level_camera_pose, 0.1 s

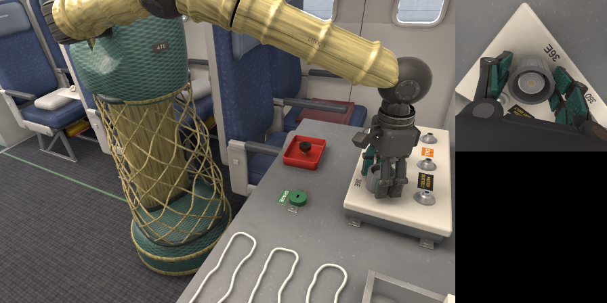R 298 467 527, 0 100 0, 0 0 100, 67. Camera 553, -5 56 83, 100 10 0
R574617382500600500500500600067

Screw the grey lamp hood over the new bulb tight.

R575617382501600500454500589067
